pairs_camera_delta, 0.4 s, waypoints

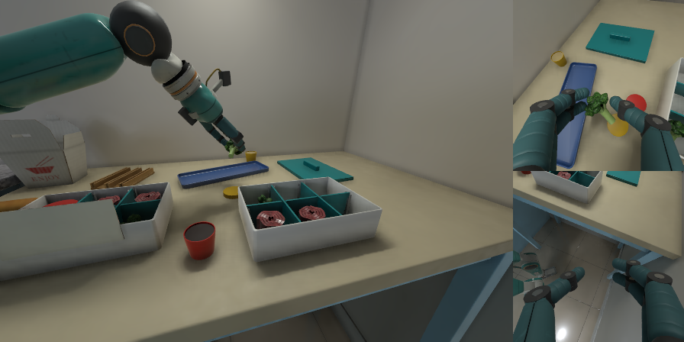R 355 81 67, -30 51 81, 78 -36 52, 39, tips 0 -29 146, 12 27 146, -12 28 147. L -53 -67 417, 45 51 73, 62 41 -66, 31, tips 0 25 145, 12 -21 146, -12 -25 147. Base. Head 32 20. Camera 195, 0 -94 -35

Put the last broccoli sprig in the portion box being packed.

R: grip=+1 thumb thumb_x=+0 thumb_y=+0 thumb_z=-1 index index_x=+0 index_y=+0 index_z=+0 middle middle_x=+0 middle_y=+0 middle_z=-1 | L: position x=+47 y=+17 z=-42 rotation rx=-0.3 ry=+24.1 rz=+9.1 grip=-15 thumb thumb_x=+0 thumb_y=-3 thumb_z=-1 index index_x=+0 index_y=+0 index_z=+0 middle middle_x=+0 middle_y=+4 middle_z=-1 | base forward=+0 left=+0 turn_left=+0.0
